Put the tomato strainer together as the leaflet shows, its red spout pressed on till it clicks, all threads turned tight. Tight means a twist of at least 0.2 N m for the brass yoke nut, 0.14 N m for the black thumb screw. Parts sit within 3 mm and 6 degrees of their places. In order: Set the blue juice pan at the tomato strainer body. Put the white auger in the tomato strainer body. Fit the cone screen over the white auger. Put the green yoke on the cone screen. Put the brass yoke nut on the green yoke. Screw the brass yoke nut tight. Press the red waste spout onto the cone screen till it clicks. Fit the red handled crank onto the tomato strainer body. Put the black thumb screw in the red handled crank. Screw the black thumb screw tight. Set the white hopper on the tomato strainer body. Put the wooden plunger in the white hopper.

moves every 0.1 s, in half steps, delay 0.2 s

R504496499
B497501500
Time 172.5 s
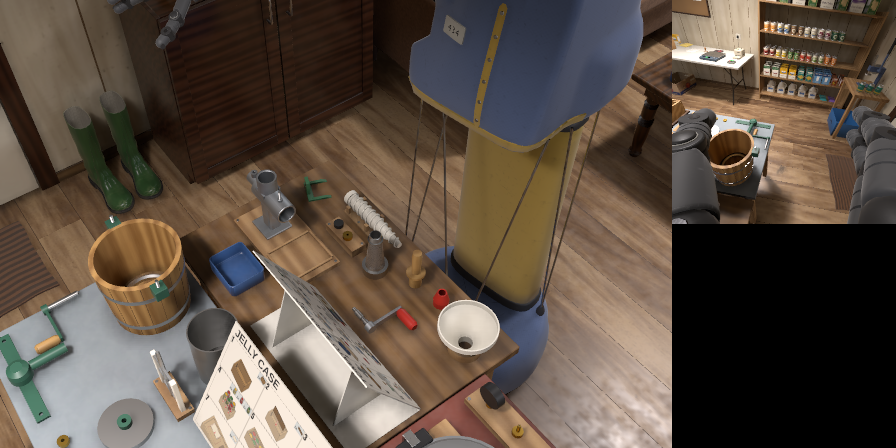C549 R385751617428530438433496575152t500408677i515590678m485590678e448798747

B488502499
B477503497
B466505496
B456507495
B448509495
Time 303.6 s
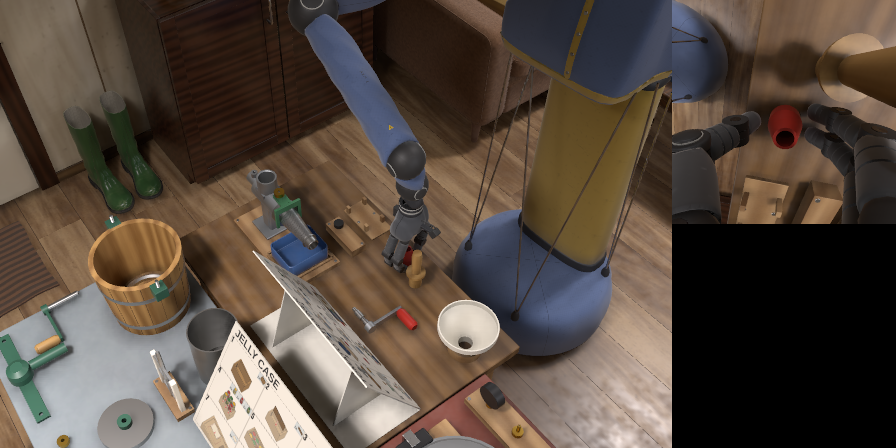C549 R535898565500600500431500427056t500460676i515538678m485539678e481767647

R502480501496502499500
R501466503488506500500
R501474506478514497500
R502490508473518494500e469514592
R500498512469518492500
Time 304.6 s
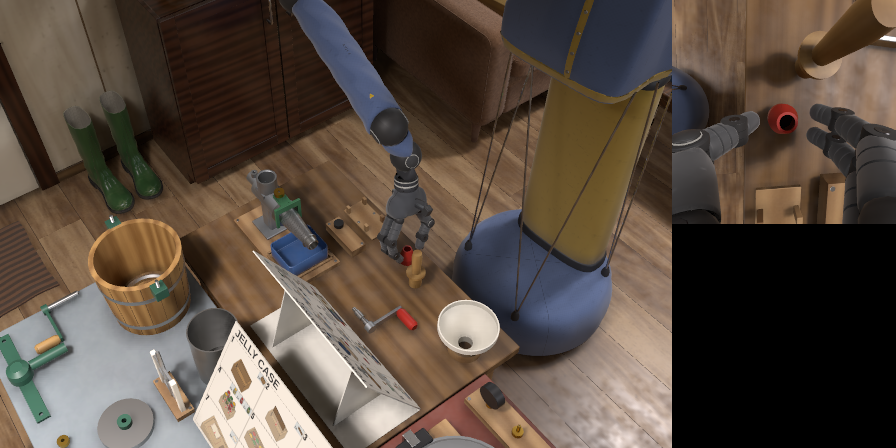C549 R535893567504593463416483448056t500460676i515539678m485539678e472775683

R500498514465518487500e508548627
R500500514467516485500
R502500516467516485500
R501500517465516484500
R501498517464514481500
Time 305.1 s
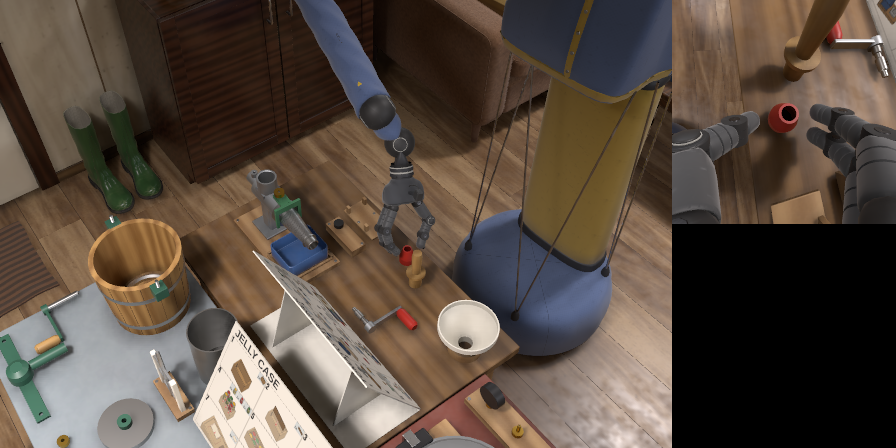C549 R534892570507578438407482468056t500460676i515539678m485539678e473786713

R501498517464514481500e530542593
R501500517466512483500
R501502517466512483500
R502500516467510481500
R503500517469510482500
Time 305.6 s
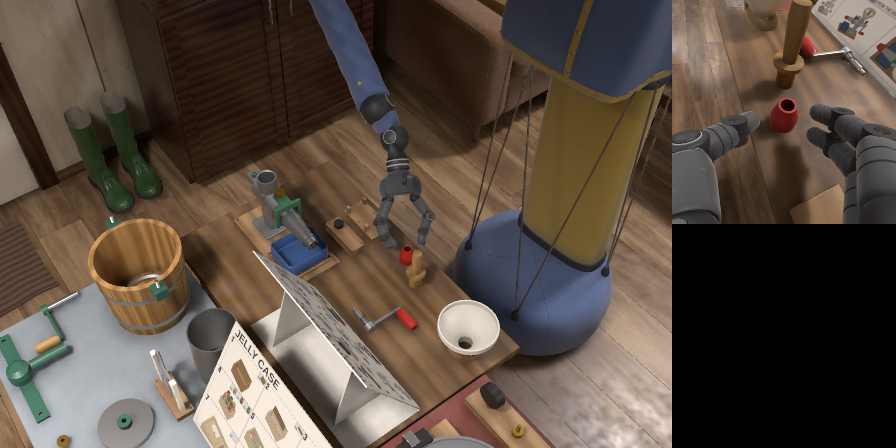C549 R534892574509555417402491483056t500460676i515539678m485539678e481797734

R501500513474508485500
R502500508480504490500e516520520
R502500504
R502500501496502499500
hold
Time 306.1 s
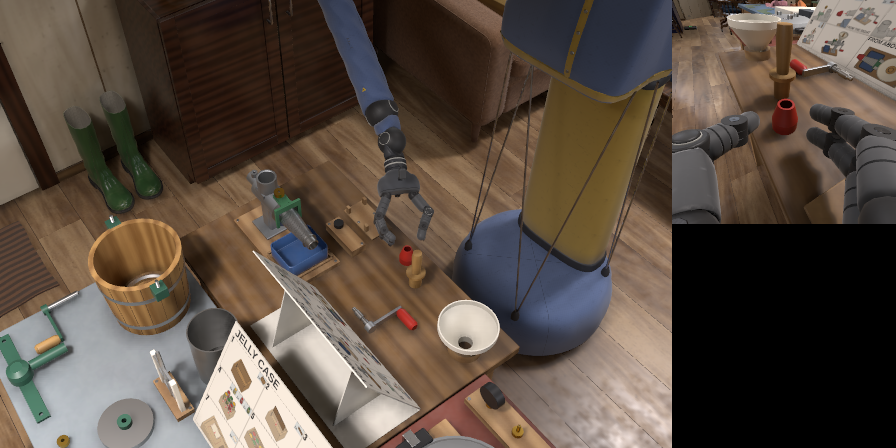C549 R534891577510538408401501489056t500460676i515539678m485539678e486803742

hold
R505508477
R507518457499500502500
R506518454
R505514467
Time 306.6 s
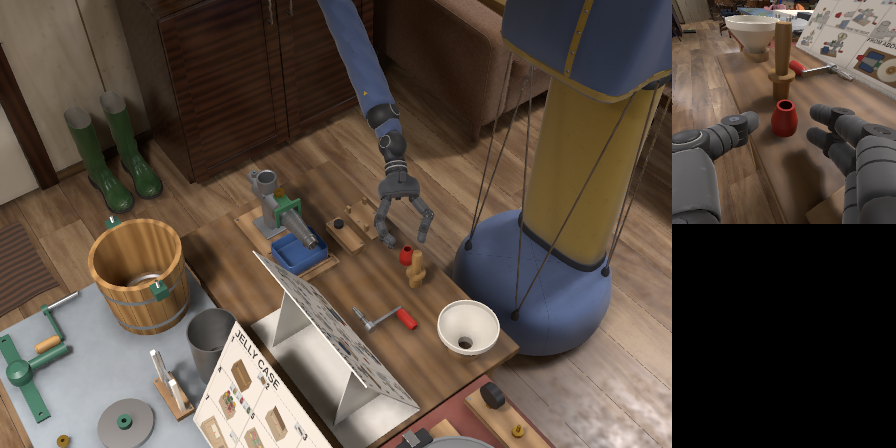C549 R534893572510537407401500490056t500460676i515539678m485539678e487807738

R505506484502500501500
hold
hold
hold
Rt500504500i500496500m500496500
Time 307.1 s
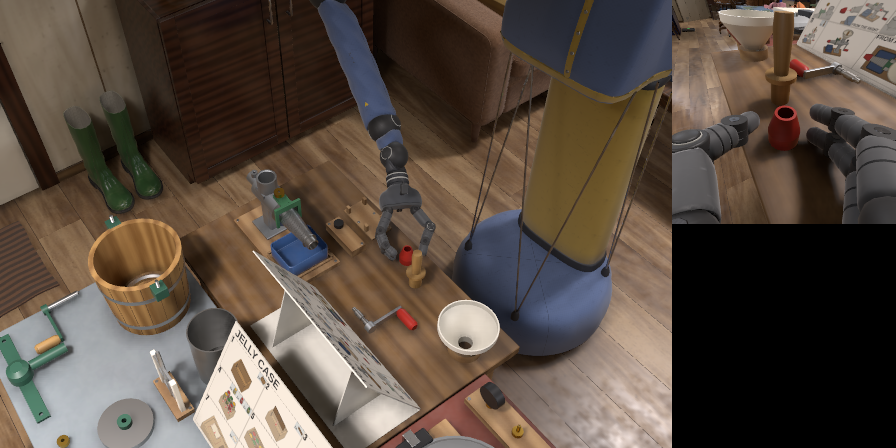C549 R535896568509537408401500490056t500460676i515539678m485539678e487809734

Rm500495500
Rt500504500i500496500m500495500
Rt500504500i500496500m500495500
Rt500504500i500496500m500495500
Rt500504500i500496500m500495500
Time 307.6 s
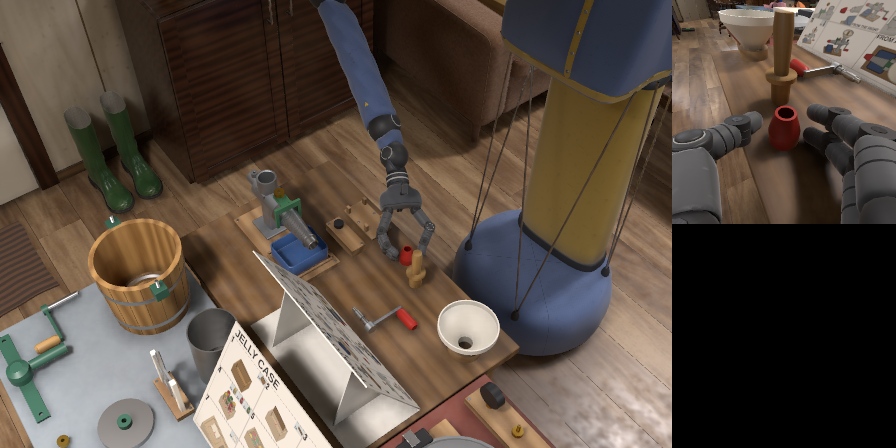C549 R535896568509537408401500490047t500465676i515534678m485533678e487809734

Rt500504500i500496500m500495500
Rt500504500i500496500m500495500
Rt500504500i500496500m500495500
Rt500504500i500496500m500495500
Rt500499501i500496501m500501500
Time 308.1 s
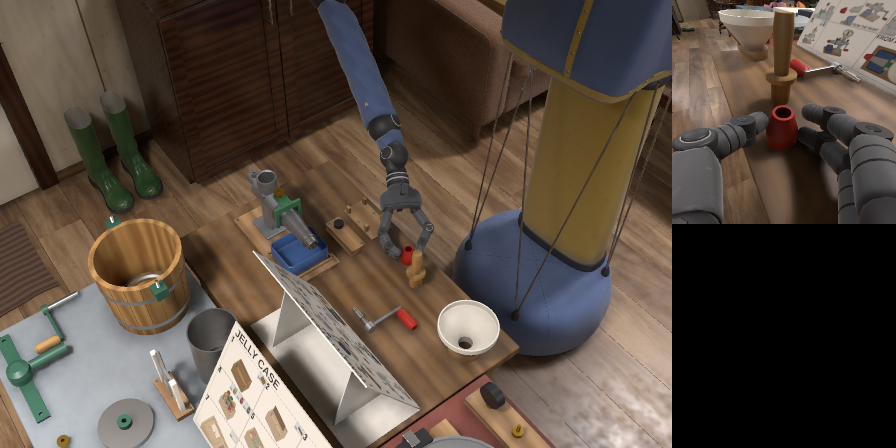C549 R535896568509537408401500490035t500471676i515528678m485527678e487809734

Rt500498500i500496500m500501499
Rt500499500i500495500
Ri500495500
Ri500495500
Ri500495500m500501500
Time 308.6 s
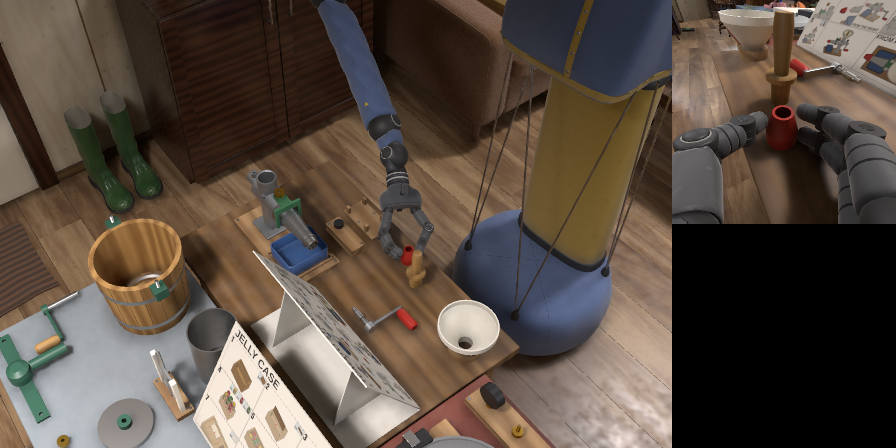C549 R535896568509537408401500490033t500469677i515522678m485527678e487809734

Ri500495500
Rt500501500i500499500
Rt500511497i500494498m500493499
Rt500516495i500490496m500489497
R501494498
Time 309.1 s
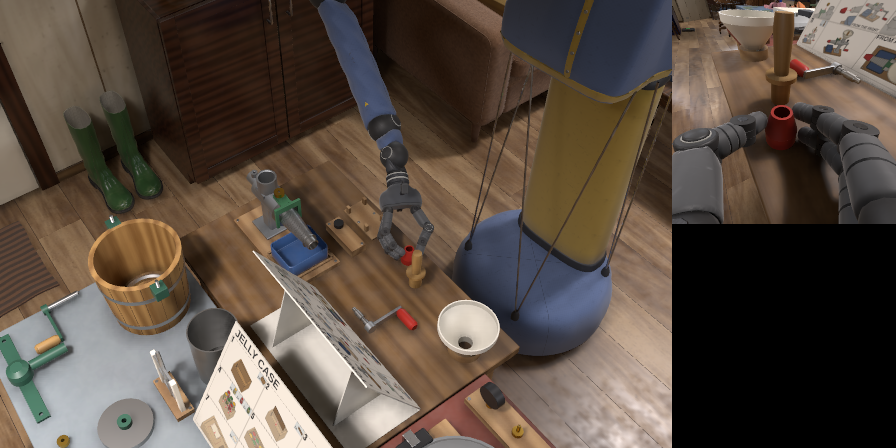C549 R535896568509537408401500490030t500471677i515519678m485527678e487809734

R501476498t500515495i500487495m500489497e492482502
R497458498503500502500t500518494i500485494m500487496
R485458490514498507500t500520492i500484493m500485495
R475466484526496512500t500521492i500483493m500484495
R467472478532494514500t500522492i500482493m500483495
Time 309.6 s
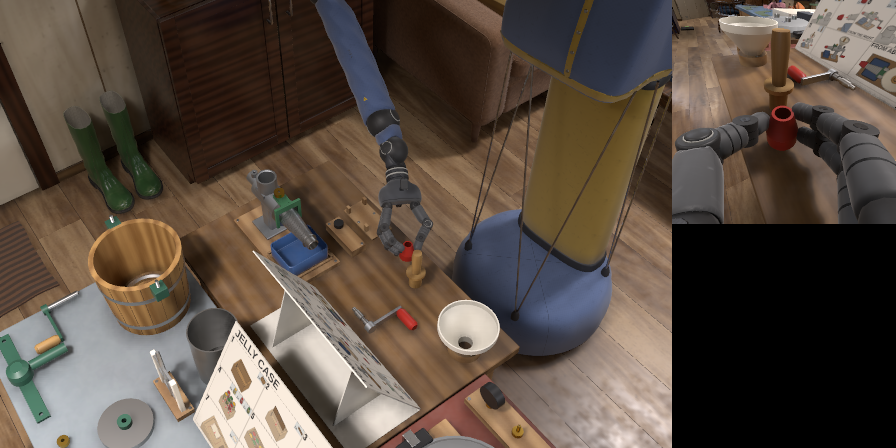C549 R533889567509541409401498489026t500473676i515517678m485525677e484803733

R464476479533494515500t500525490i500480492m500481494e457428448
R462476478535494516500t500528489i500478491m500478493
R461474479536492514500t500529488i500477490m500477492
R463476480536492514500
R464476479536492514500
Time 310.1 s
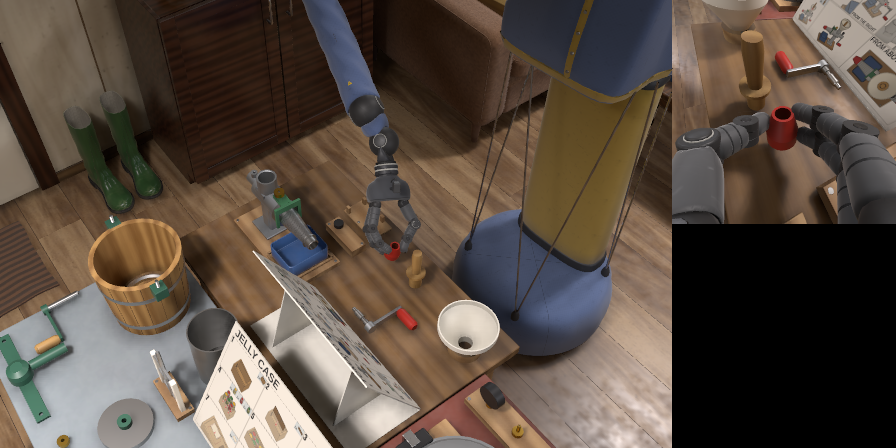C549 R523884562506566425402489482025t500473676i515517677m485525677e474786720

R462476478537492512500
R462478478537492512500e482428393
R463478476539492514500
R465476477539492514500
R464476479538490511500
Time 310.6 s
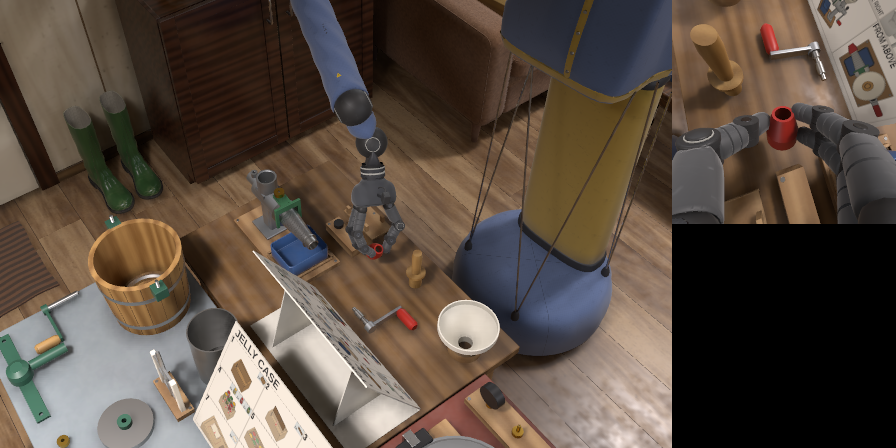C549 R512879557501586450406484471025t500474676i515517677m485525677e469769695

R462476478538490511500
R465478477537490510500
R466478475537490510500
R465478477538490508500
R465478477538490508500
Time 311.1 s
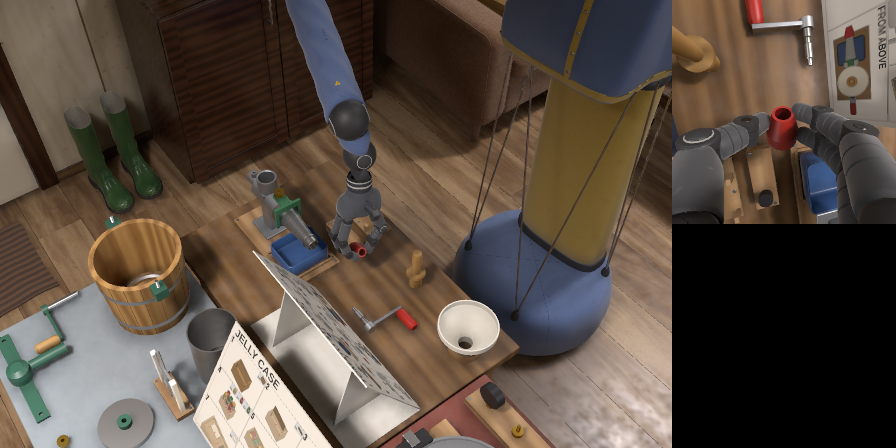C549 R501874552497598479411488457025t500474676i515517677m485525677e472755667

R465480477538490508500e546458375
R465480477538490508500e557448370
R465480477536490507500
R466480475537490505500
R468482479536490504500
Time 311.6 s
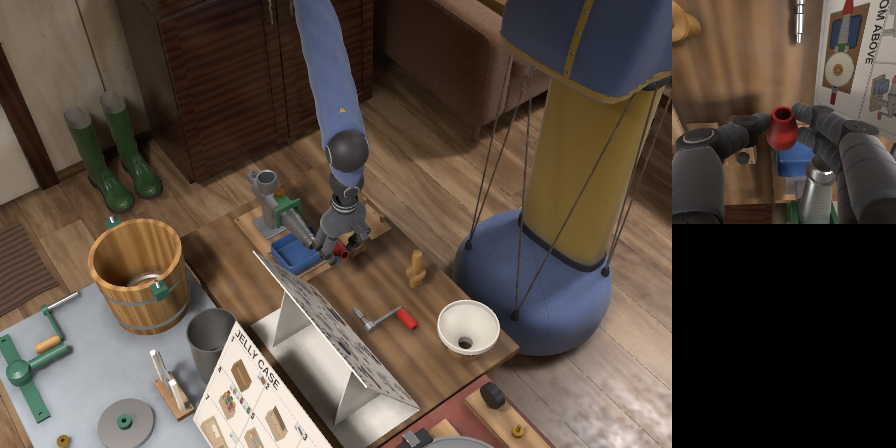C549 R491870547491599511416499446025t500474676i515517677m485525677e484744636

R470482480533492505500e601450363
R477484485526494505500e594448382
R484480485518494505500e572480416
R494490494t500526489i500479491m500478492
R498496499t500523491i500481492m500481493
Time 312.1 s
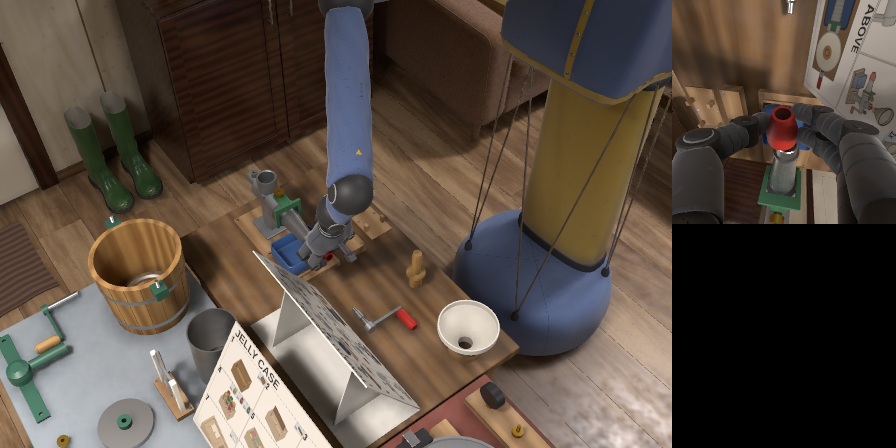C549 R483866542488593535419511442025t500474676i515517677m485525677e504735609

Rt500520493i500484494m500484494
hold
hold
R506498499502500501500
R504500498503502502500e524504475
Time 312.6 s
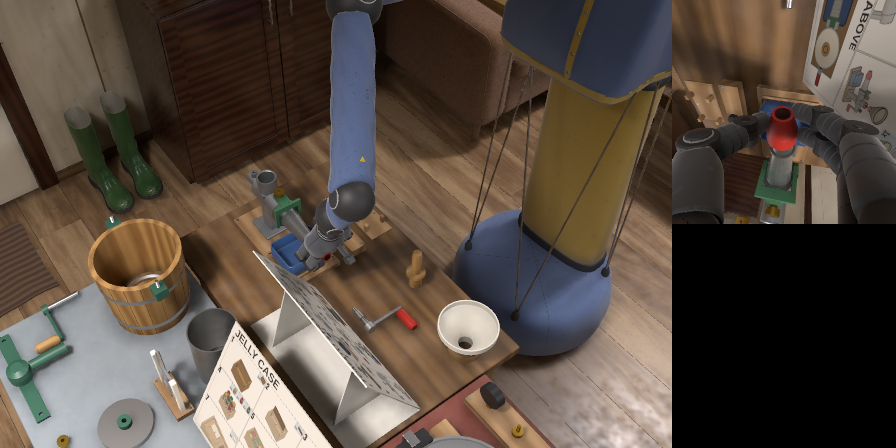C549 R482866542487592536420511441026t500473676i515517677m485525677e505735607

R501500498505502503500e530504469
R501498498503502502500e526504474
R503500499503502502500
R501500498502502504500
R503502499503502502500
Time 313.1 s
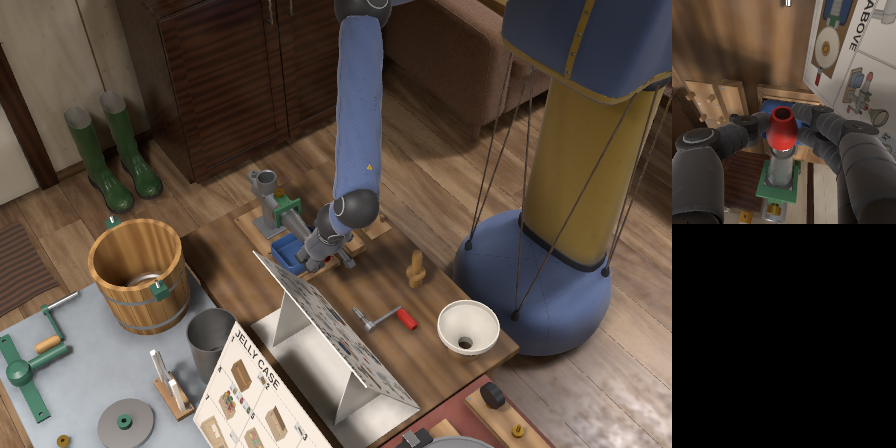C549 R482866542486591539418512443026t500473676i515517677m485525677e510735603

R501500498503502502500
R502500501503502502500
R498500506503502502500
R495498511
R493496514
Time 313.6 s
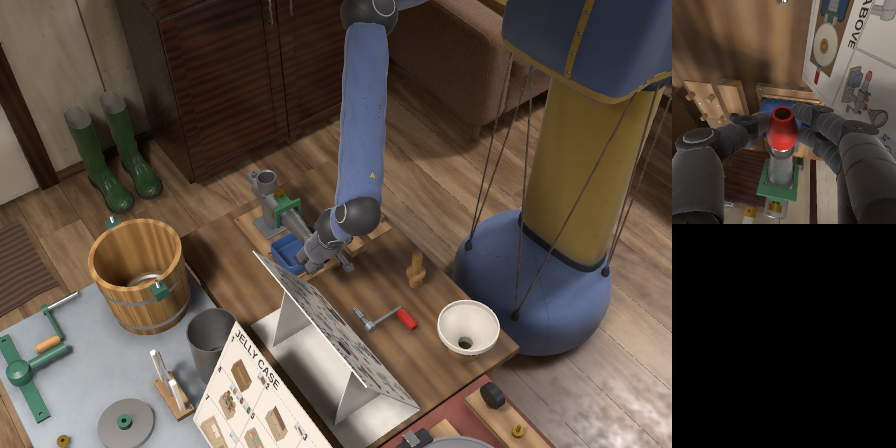C549 R481867542485589542417512445026t500473676i515517677m485525677e513737600

R494496517
R495496516500498500500
R495496516
R495496516
R496496514
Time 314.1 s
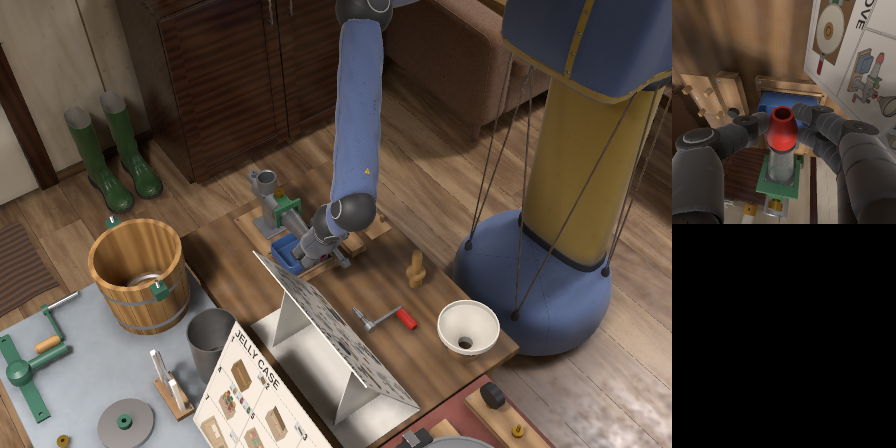C549 R479867546485589542418512445026t500473676i515517677m485525677e510736603

R495496511
R494496513t500522492i500483493m500482494
R492498516500500500500t500525490i500481492m500480493
Rt500527489i500479491m500478492
Rt500530487i500478490
